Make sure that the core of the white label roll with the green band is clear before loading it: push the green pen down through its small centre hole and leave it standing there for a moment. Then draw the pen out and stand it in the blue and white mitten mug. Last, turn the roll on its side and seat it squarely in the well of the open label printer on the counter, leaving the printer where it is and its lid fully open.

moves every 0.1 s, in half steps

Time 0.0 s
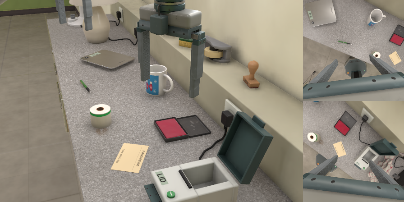C528 R507582423500600500576500434128e466498349 L434576532500600500576500435128e355527560

R496498499 L496498499500500500460
L495502503500496500460
L494510511498492500460e495500503
L491526524494482501460e482500512
L488542539492472500460e476508520
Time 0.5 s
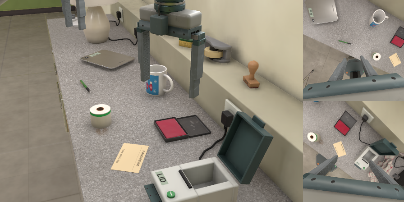C528 R507582422500600500576500434128e467498349 L433578535499600498579500439046e354527561

R496496501 L484558550490462500482
L481568557488456501500
L482574559486452501500
L482576561486452501500
L484580559486450501500
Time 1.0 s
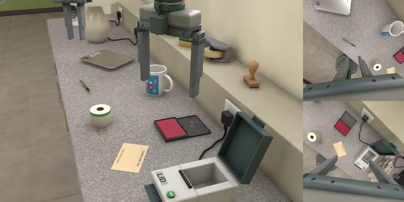C528 R507582423500600500576500434128e467498349 L430593546500599489594496467038e347535567

L483582555486450501500
L485584552486450501500
L486584550488452501500
L488586548488452501500
L489588543488452501500e478570511
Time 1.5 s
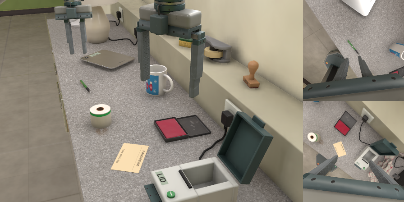C528 R507582423500600500576500434128e467498349 L428610557505598481600496501038e340547571

L488592541486450503500
L489592537486450501500
L491590533486452501500
L491588526488454501500
L494576520490462500500
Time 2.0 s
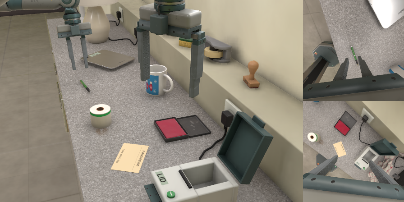C528 R507582423500600500576500434128e466498349 L427629564511596474594499535038e334560573

L497558513492470500500
L498536509496482501500
L497518505498490500500
hold
hold
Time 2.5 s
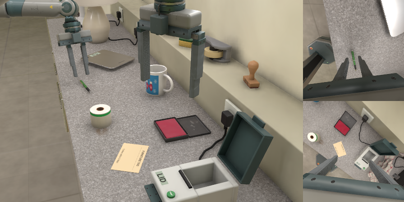C528 R507582423500600500576500434128e466498349 L427635565514595472589500545038e333565573

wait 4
L496496499
hold
L494496499
hold
hold
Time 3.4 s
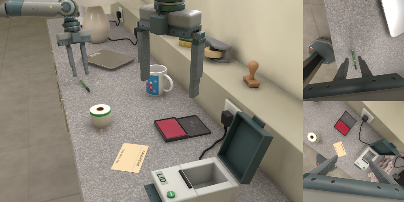C528 R507582423500600500576500434128e466498349 L426635565514595472589500545038e332565573

L498498498
hold
L498502498
L498506498
L498516498
L500526500
L500534500
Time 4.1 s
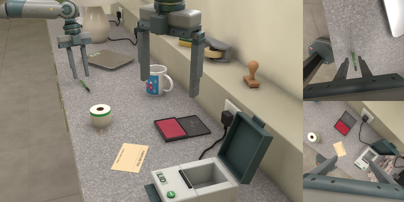C528 R507582423500600500576500434128e466498349 L426638565514595472589500545038e332567573

L500534500
L498528498
L498518498
L498510498502498498500
hold
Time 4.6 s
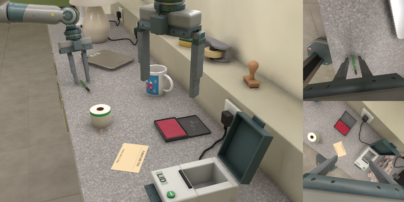C528 R507582423500600500576500434128e466498349 L427643565514595472589500545038e333570572

hold
L496498501500500500469
hold
hold
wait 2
L498494500
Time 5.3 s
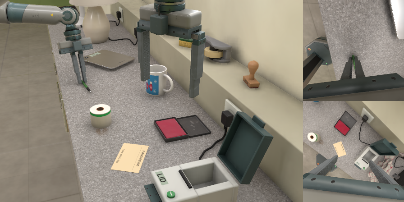C528 R507582423500600500576500434128e466498349 L427643565514595473589500545010e333570572

L500488500502502498504
L504476501505508495500
L511464502510516490500
L519452502516524486500
L526446499519530482500
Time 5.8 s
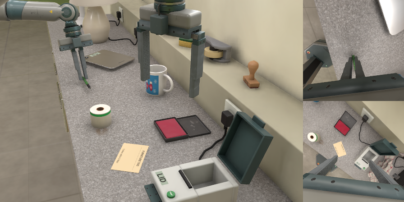C528 R507582423500600500576500434128e466498349 L428639565517596476592494539010e332567573

L534442495522534479500
L538442488524538477500
L539444481524538477500
L540446475524538477500
L541446471524538477500
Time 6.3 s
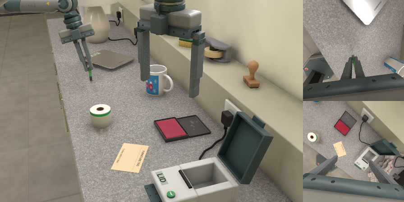C528 R507582423500600500576500434128e466498349 L436627563526595486596475512010e333561573

L540450465524538479500
L541450461524540477500
L539452455524540477500
L539456451524540477500
L538458447526538476500
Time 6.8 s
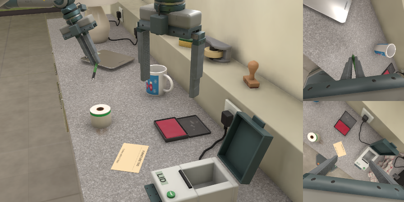C528 R507582423500600500576500434128e466498349 L445618555538592493590461480010e335558573

L537458443526538476500
L537460441524538477500
L534460440524538477500
L532464438524538477500
L529464435524538477500
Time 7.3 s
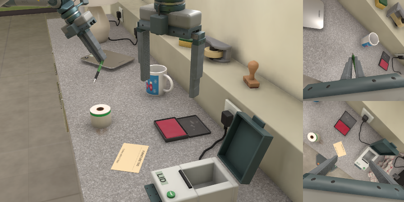C528 R507582423500600500576500434128e466498349 L452611544550586497576454453010e337556572

L529466433524540477500
L526468429524540477500
L523470428524540477500
L521472426524538477500
L517474427524538477500
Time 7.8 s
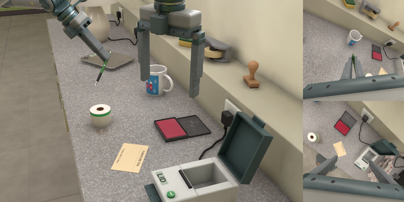C528 R507582423500600500576500434128e466498349 L459604529564577495549455425010e340555571

L515474425524538477500
L512476424526538476500e518498490
L512478422526538476500
L510480420524540477500
L506486421524540477500
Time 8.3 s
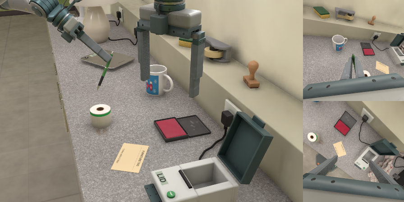C528 R507582423500600500576500434128e467498349 L463600514573567489519464409010e343555569

L504488422524540477500
L502490422524538477500
L498490423524538477500
L496494423524538477500
L494496424524538477500
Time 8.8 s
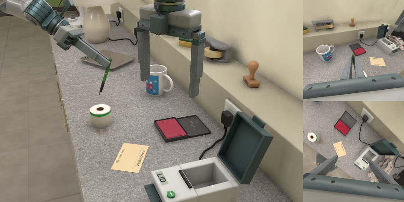C528 R507582423500600500576500434128e467498349 L464599500579558480492478403010e346557568

L492500426524538479500
L489504431522536479500
L489504441519530482500
L490504455516524486500
L492502473
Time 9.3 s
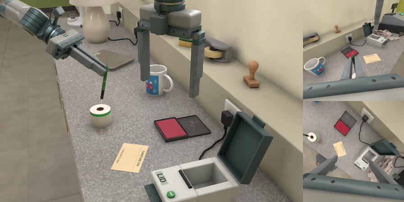C528 R507582423500600500576500434128e467498349 L463599485580551468465497406010e348559566

L495500487505508495500
hold
hold
hold
L494504501
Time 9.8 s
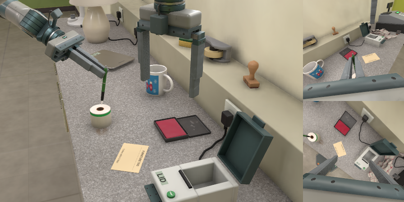C528 R507582423500600500576500434128e467498349 L462600483580550467461500408010e348559566

L494510501
L490524502500500502500
L489534504
L489546504
L489552504
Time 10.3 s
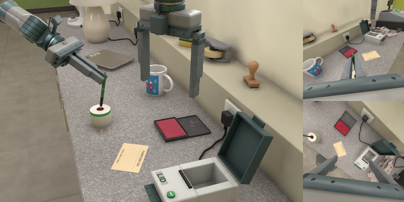C528 R507582423500600500576500434128e467498349 L461606484580550467461500408010e347563566

L488554502
L488552502
L488544502
L490536502
L492524502
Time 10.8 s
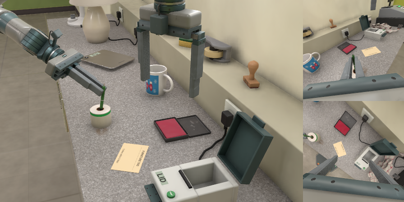C528 R507582423500600500576500434128e467498349 L460615485580550467461500408010e345572565

L494514501500500500529
hold
hold
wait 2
L492496502
L485492505
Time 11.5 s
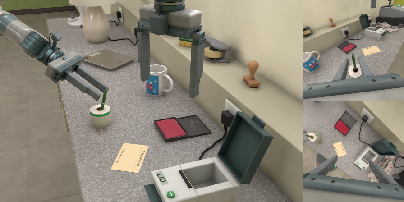C528 R507582423500600500576500434128e467498349 L459617485580550466461500408039e344573565

L475484509
L470480513
L471480510
L475484507
hold
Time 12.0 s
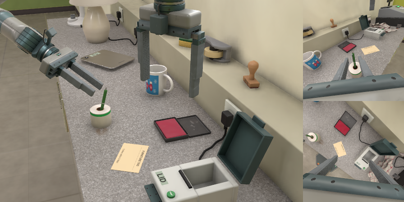C528 R507582423500600500576500434128e467498349 L455615487580550467461500408039e340571568

L490494502
hold
hold
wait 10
L503496497503500503500
L511494494503500505500
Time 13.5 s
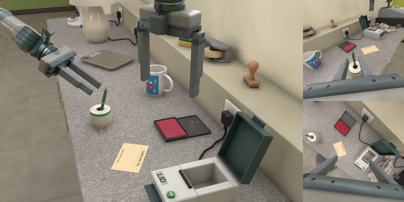C528 R507582423500600500576500434128e467498349 L454614487579551467461500408039e340570568

L524498487506500509500
R498498498 L533504483506500509500
L537512482
L534516485
L524514489500500502500
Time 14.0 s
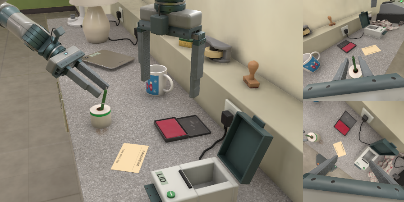C528 R507582422500600500576500434128e467498349 L461615484577556468461501408039e349566565

L513510493
L505504495
hold
hold
L498498500500500500468
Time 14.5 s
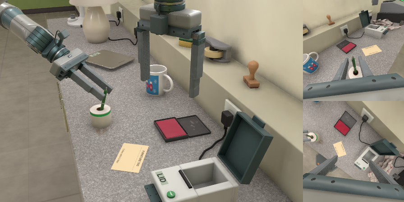C528 R507582423500600500576500434128e467498349 L463617483576556468461501408039e351566563

hold
hold
hold
L496496499
L498490498500500498497e506486499
L500478498500500498497e508480498
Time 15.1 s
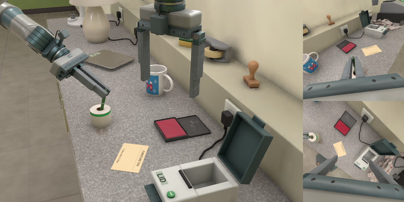C528 R507582423500600500575500434128e467498349 L463617483576556468461501408011e351566563

L503458497500500500497
L507438494
L512420498
L517408504500498500500
L527402523500492500500
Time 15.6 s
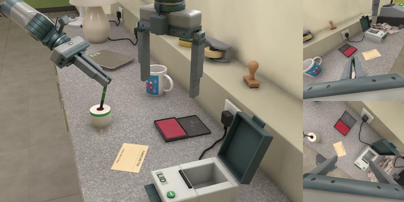C528 R507582423500600500576500434128e467498349 L465605483576556468461501408011e353555563

L540404543500484500500
L558416570500472500500
L570430589500464500500
L582446605500458500500
L586458615500454500500
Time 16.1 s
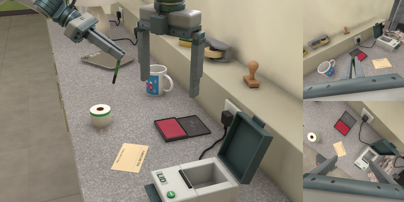C528 R507582423500600500576500434128e467498349 L475590495580557480476500403011e356543561

L587472619500452500500
L587478623500452500500
L585486623500452500500
L585490623500452502500
L583496623500452502500
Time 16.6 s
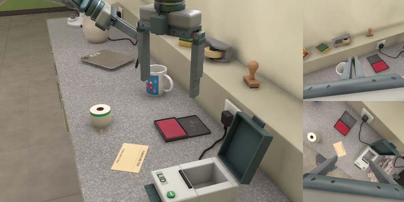C528 R507582423500600500576500434128e467498349 L494585519582558506508499400011e365541554

L583502621500452502500
L577508614502454500500
L567514604502458500500
L550514581502466500500
L533512558502476500500
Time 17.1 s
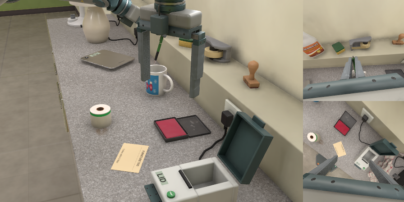C528 R507582423500600500575500434128e466498349 L512587544574559532540500408011e378543540

L517506533
hold
hold
hold
hold
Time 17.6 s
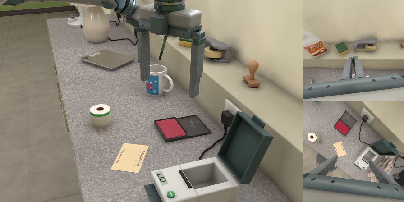C528 R507582423500600500576500434128e466498349 L514588548572558537545500411011e381544536

L496508501
L496520501498498502500
L494542501
L492558500498500502500
L489576498498500502500
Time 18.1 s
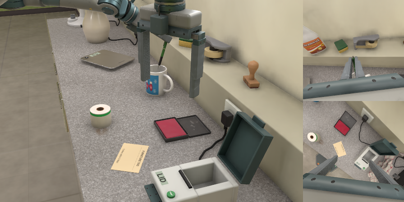C528 R507582422500600500576500434128e466498349 L514595548571560537546500411011e381547536

L487586495
L485588495
L486584493
L487570495
L489554494
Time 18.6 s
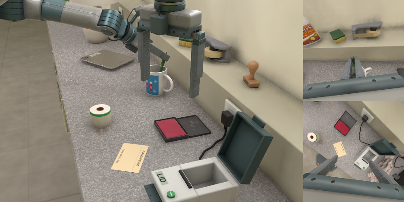C528 R507582423500600500576500434128e466498349 L512612547571560537546500411011e381556536

L491534498
L494520499500500500519
hold
L496500499
hold
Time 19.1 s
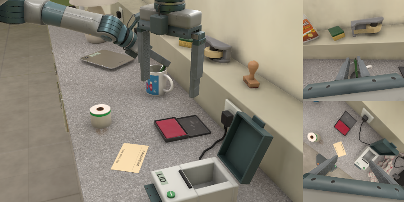C528 R507582423500600500576500434128e466498349 L512616547571560537546500411030e381559535

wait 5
L494496499
hold
hold
hold
L491488498
L484476493500500500540
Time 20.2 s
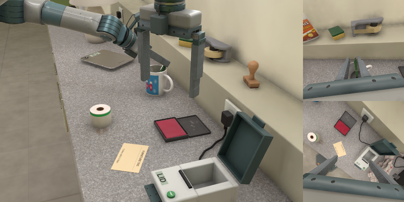C528 R507582423500600500576500434128e466498349 L511616547571560537546500411030e380559536

L472458483498502502540
L459444470498504509540
L443442451494506518529
L430448431491510526500
L418466411489512535500
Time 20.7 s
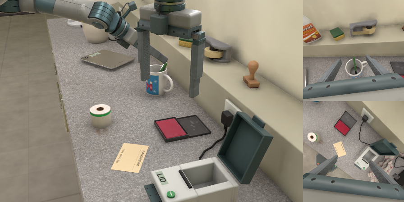C528 R507582423500600500576500434128e466498349 L503606540567566533543501410098e377550542

L409482399488514539500e497458505
L403498392487516544500
L401510388485516544500
L398518387485518546500
L398526387485518546500
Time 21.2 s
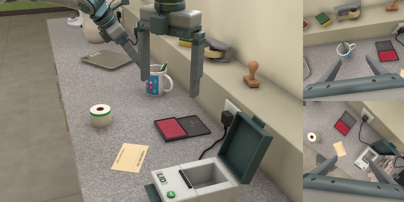C528 R507582423500600500575500434128e467497349 L485606519548585520533504406098e376542543

L401534388485518546500
L401540390485516546500
L404552394485516546500
L407560399485516546500
L415568410487516544500
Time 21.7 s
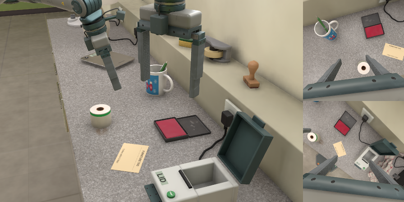C528 R507582422500600500576500434128e467497349 L468613500524597509522503403098e380543538

L427568424488514539500
L445558444490512531500
L461544461492508522500
L477526480
hold
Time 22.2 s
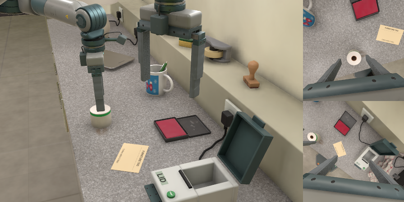C528 R507582422500600500576500434128e467497349 L456625487502600500513500401098e383551532

hold
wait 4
L498498500
hold
hold
R495498503500500500460 L498504500
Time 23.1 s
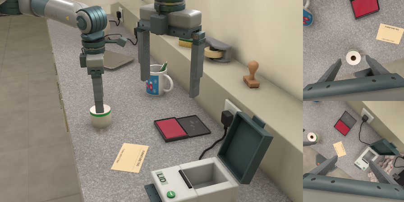C528 R507582423500600500576500434125e467497349 L456627486500600500513500401098e384551532

R493498506502498502460 L498512500
R490496512503496503472 L498528500
R487496517506496507500 L496540501
R486496521506494509500 L496546501
R485498526506494511500 L496546501500502500500
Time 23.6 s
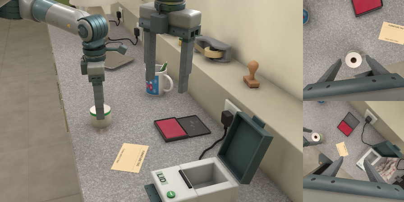C528 R505582426496600503577505437082e467498350 L456633487500600500513500401098e384555532

R483498528506494511500 L498534500
R483498528506494511500 L496524499500500500462
R482498528506492511500 L496512499
R482498528508492510500
R482500528508492510500
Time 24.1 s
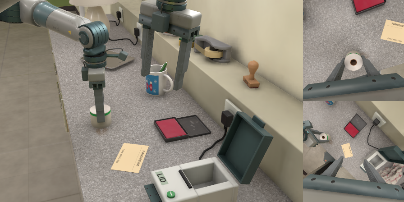C528 R503582432488599507580514441082e470499353 L456637486500600500513500401064e384557531

R482502528508494510500
R481502527506494511500
R481502527506494511500
R481502527506492511500 L498494500502502498500
R482502528508492510500 L498484498501502496500
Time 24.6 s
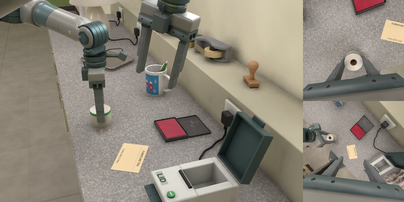C528 R500583437480598510581522445082e472501356 L456637486500600500513500401064e384557531

R481502527508492510500 L499466496499506488500
R479504527508494510500 L503448493498510480500
R479504527506494511500 L507436486496514470500
R479506527506494511500 L512428481494518462500
R481506527506492511500 L520428471493520459500
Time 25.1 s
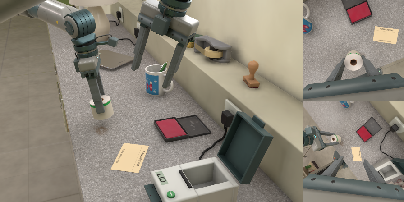C528 R496585443471595514581532451082e474502360 L458627484518598498504497400064e380552538

R481510525508492510500 L525432464493522457500
R481510525508492510500 L531438455492522455500
R480512523508494510500 L536444449492522455500
R478514523506494511500 L540452447492522453500e487524515
R478514523506494511500 L541456444492522453500e486536513
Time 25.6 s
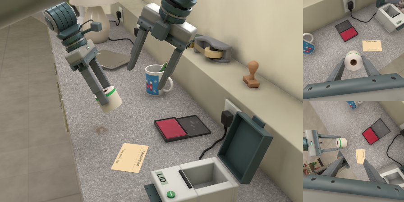C528 R493588448463591517581540457082e477505363 L465616475546588488487494401064e375551544

R478516521506492511500 L541460442492522453500
R479516519508492510500 L542464440492522455500
R479518517508492510500 L544470439492522455500
R481522514508494510500 L544472437492522455500
R482522512506494509500 L542474440494520454500
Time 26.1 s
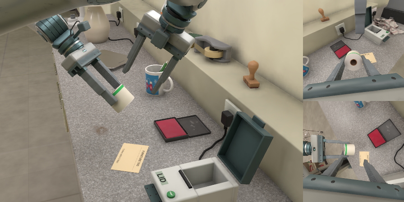C528 R489592451455587519579549464082e479509366 L475610463569568475470496405064e374560544

R484520510506494509500 L538478447493518459500
R485516507 L528482457495514466500
R489510504503496505500 L518488472497510476500
L508492482
R494500501
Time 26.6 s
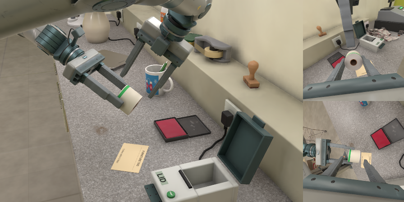C528 R488595453451585520578553467082e481512368 L480607456578554468462500408064e373570542

L499496496
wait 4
R496496499
R493496497
hold
hold
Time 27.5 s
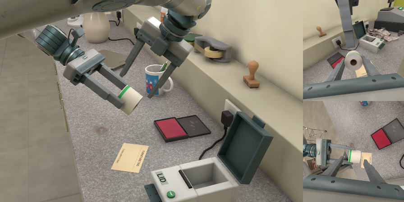C528 R487595453451585520578553467082e481512367 L481607456578554468462500408064e373570542

hold
hold
R494502501
R493508504
R487520505
R483528508502502500500
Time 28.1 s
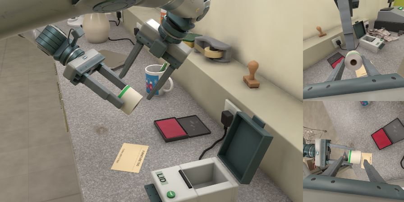C528 R487596453451585520578553467082e481512368 L481607456578554468462500408064e373570542

R481532508
R483530508
R485522505
R488512502
hold
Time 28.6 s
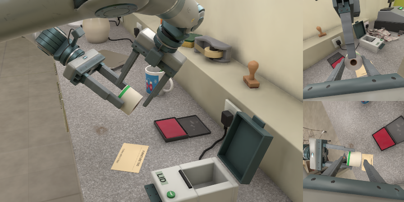C528 R484602454451585521578553467082e482514368 L481607456578554468462500408064e373570542

R494500499
hold
R496498501500500500465
hold
hold
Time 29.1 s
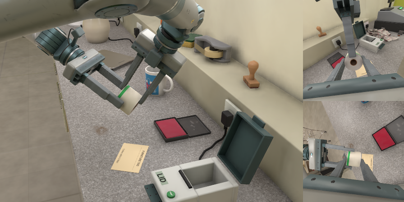C528 R484602454451585521578553467053e482514368 L481607456578554468462500408064e373570542

hold
L498498498500502498528
hold
hold
L496498501500500500500
R503494493 L492496502
